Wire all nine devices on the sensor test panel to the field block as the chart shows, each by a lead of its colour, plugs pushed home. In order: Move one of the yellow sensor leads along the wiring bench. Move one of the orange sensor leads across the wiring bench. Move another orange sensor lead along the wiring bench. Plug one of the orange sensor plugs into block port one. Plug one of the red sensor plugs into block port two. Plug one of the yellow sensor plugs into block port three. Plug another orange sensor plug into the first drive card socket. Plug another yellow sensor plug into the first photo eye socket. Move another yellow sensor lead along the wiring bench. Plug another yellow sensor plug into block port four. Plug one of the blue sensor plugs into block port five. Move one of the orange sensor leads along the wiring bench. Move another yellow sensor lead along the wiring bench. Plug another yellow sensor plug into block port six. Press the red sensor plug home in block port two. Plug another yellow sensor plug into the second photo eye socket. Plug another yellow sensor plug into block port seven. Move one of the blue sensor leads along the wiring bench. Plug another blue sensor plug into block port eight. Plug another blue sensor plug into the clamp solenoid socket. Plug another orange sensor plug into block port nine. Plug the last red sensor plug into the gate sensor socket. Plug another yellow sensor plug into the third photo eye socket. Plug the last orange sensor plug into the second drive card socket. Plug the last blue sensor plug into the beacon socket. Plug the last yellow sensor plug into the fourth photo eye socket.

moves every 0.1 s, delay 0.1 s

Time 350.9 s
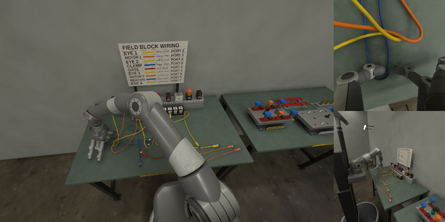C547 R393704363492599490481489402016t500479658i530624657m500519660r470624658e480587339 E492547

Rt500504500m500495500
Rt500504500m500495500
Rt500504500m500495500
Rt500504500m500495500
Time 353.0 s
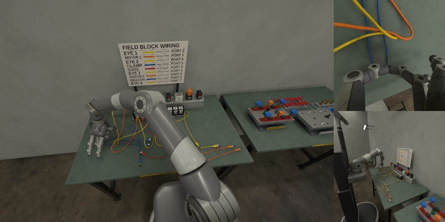C547 R394698362490597478482476405000t500489658i530606670m500505660r470605671e483589342 E492547

Rt500511493i500496502m500485490r500498501
Rt500513492i500498501m500481487
Rt500514491i500498501m500481486r500499500
Ri500497501m500481487r500498501
Ri500497501r500497501
Ri500498501m500481487r500497501
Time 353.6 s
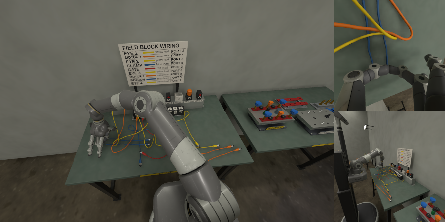C547 R394698362490597478482476405000t500489658i530598675m500506659r470598675e483589342 E492547

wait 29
Rt500510493i500504498m500485490r500504498
Rt500500497i500514492m500499496r500514492
Rt500490501i500521487m500512500r500522487
Rt500488501i500520487m500514501r500520487
Ri500515489m500512502r500514489
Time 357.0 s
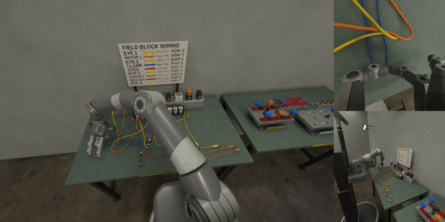C547 R394698362490597478482476405003t500485658i530614665m500511658r470615665e483589342 E492547

Rt500495500
hold
Rr500504496
hold
hold
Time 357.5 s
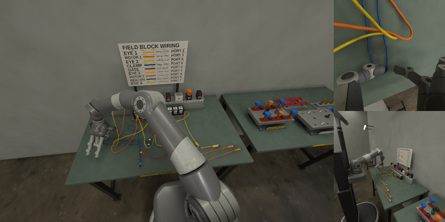C547 R394698362490597478482476405019t500477658i530625657m500520660r470621660e483589342 E492547

R500501500502500499500r500505496
R500504500504500499500
R500508500507500499500r500503497
R500511500509500498500
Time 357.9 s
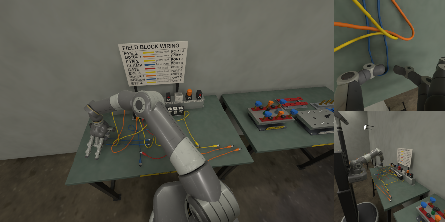C547 R394700362491598483481482403020t500477658i530625657m500520660r470625657e482588340 E492547

R500511500507500499500
R500510499504500499500
R501507500
R500505500501500500500
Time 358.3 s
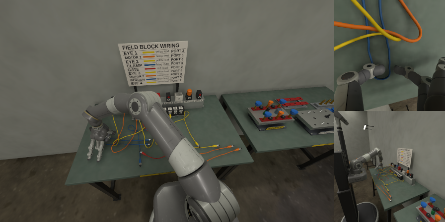C547 R393704363493599491481489402019t500478658i530625657m500520660r470625656e479587338 E492547

hold
hold
hold
R501503499t500501501m500498500
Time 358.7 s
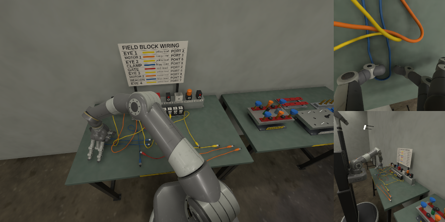C547 R393704363493599492481491402019t500478657i530625657m500520660r470625656e479587338 E492547

Rt500504501m500495500
Rm500495500
Rt500504500m500495500
Rt500504500m500495500
